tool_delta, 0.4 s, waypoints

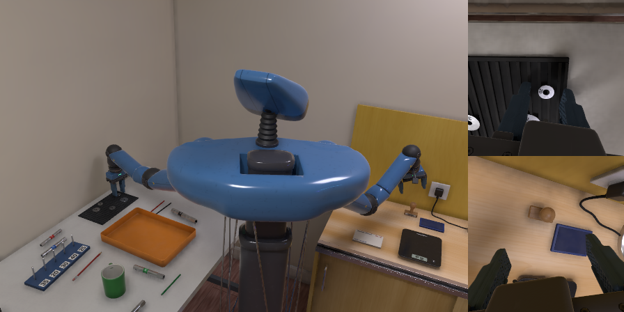R 880 961 1640, 31 93 21, 95 -31 -4, 94. L -560 1078 1736, 0 100 -1, 59 1 80, 38. Base. Camera 1101, 1 44 90, 100 -3 0

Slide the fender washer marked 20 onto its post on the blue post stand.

R500500500 L500500508499501500494 B500500500
